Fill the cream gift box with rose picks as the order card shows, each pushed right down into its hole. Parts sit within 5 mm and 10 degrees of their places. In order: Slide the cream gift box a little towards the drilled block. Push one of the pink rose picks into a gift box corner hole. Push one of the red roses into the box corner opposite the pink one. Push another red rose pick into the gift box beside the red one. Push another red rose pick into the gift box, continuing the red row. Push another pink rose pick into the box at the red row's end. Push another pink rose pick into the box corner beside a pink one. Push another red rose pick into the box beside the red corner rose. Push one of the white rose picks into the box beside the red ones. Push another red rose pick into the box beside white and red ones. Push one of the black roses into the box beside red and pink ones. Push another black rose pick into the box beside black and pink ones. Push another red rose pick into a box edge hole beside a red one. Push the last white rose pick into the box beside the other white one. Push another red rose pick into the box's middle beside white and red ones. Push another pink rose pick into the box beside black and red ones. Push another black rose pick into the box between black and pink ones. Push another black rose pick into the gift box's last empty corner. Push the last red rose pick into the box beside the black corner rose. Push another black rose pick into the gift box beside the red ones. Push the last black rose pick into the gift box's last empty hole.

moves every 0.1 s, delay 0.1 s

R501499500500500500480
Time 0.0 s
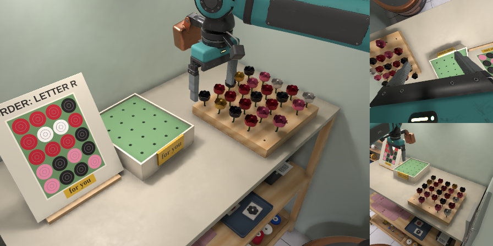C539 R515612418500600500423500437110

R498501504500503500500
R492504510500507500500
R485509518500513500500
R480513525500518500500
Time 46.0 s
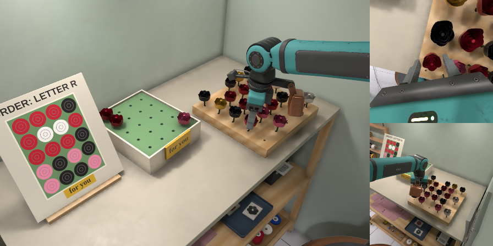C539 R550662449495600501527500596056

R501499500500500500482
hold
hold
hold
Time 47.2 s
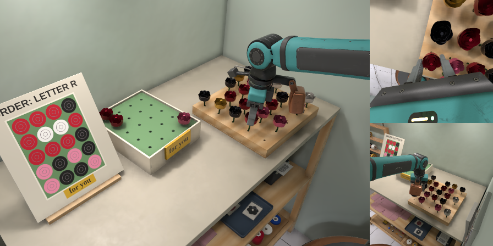C539 R550656449496600501527500596042

R490439498
R480439497
R463450495
R450464494500499500500
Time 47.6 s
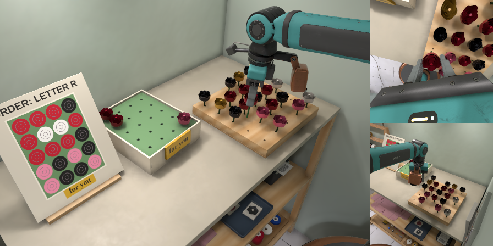C539 R546639448496600501527500596042

R439479492500498499500
R434491491
R432497490500498499500
R432499490499498500500
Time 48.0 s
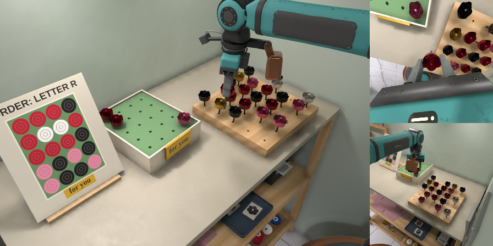C539 R526631446497600501526499597042

R432499490499498500500
R432499491499498500500
R433499491500498499500
R433499491500498499500
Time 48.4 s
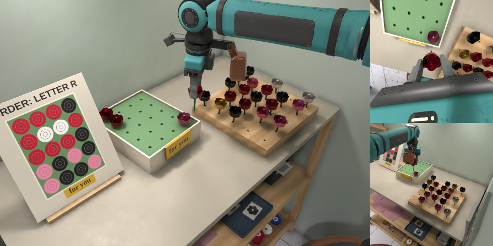C539 R499631443499600500523500597042

R433499491500498500500
R432498491499498500500
R433498491499498500500
R434499491
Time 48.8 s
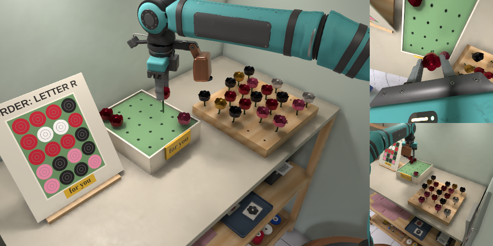C539 R479631441500600500521500598042

R438505491500499500500
R444511492
R460518494
R477520497
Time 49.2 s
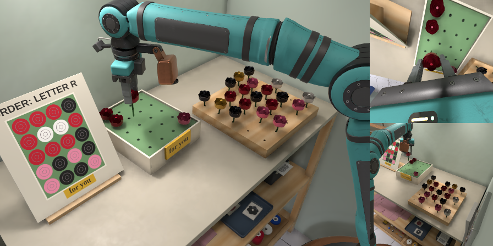C539 R457634439501600500520500598042

R492514499
hold
hold
R501499500
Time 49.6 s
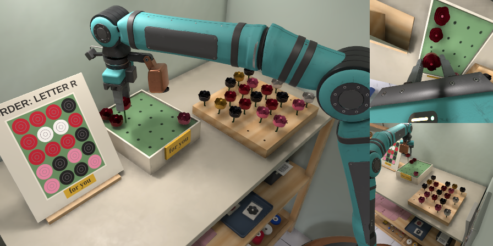C539 R453639438500600500520500598042

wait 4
R502498500
hold
hold
R502505500
R503512500
R503520500
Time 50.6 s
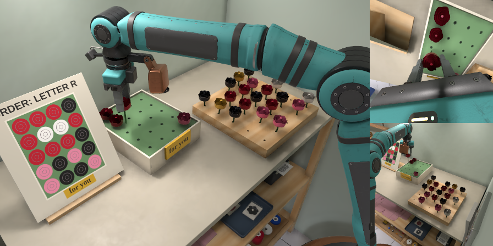C539 R454640438500600500520500598042

R502525500
R502529500
R501531500
R502532500
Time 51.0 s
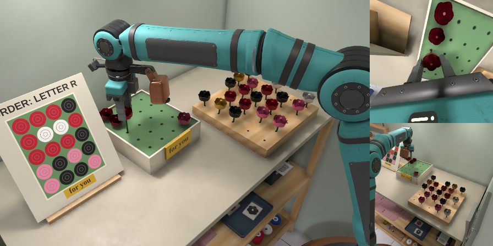C539 R454649438500600500520500598042

R502531500
R501525500
R501519500
hold
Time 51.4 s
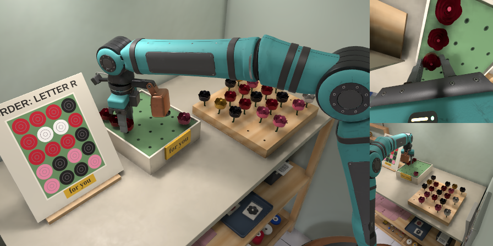C539 R454660439500600500520500598042

R502504499
hold
hold
hold
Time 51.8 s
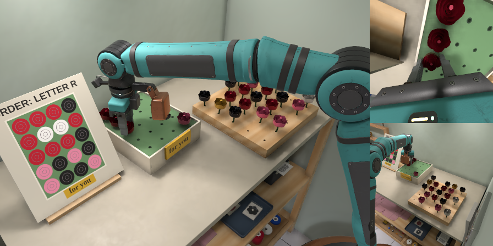C539 R454661438500600500520500598042

R501500500500500500514
hold
hold
hold
hold
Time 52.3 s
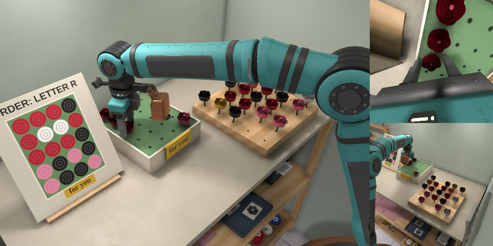C539 R454661438500600500520500598056

hold
R502489500
R502479500
R506466500
R513461501
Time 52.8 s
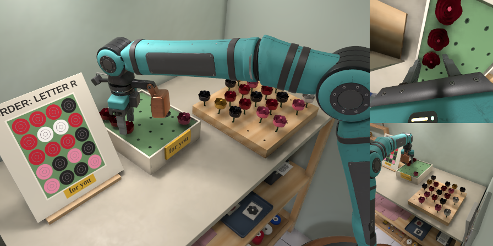C539 R454656438500600500520500598056

R530464503
R547473505
R561484506
R568492507
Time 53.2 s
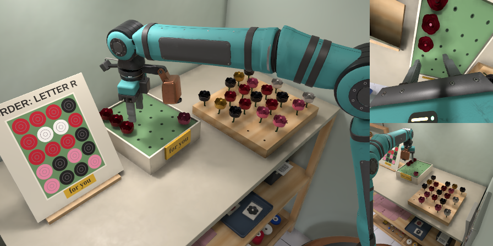C539 R467646440500600500520500598056

R570497506500501501500
R571499507
R571499507500502501500
R570499507
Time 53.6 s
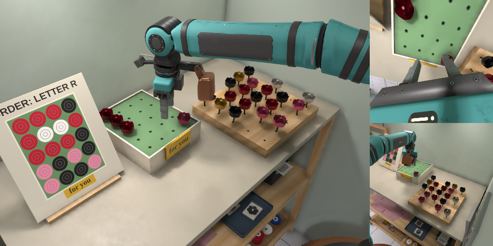C539 R488646441499600500521500598056

R570499507500502500500
R570499507501502501500
R571499507501502501500
R571499507501502501500
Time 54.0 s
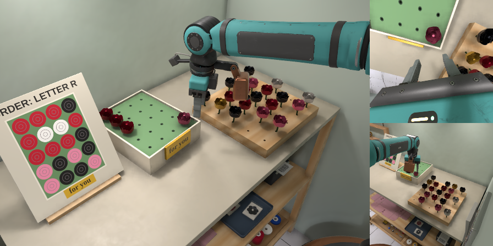C539 R514646444497600501523500597056

R571499507500502500500
R570499507500502500500
R570499507500502500500
R570499506501502500500
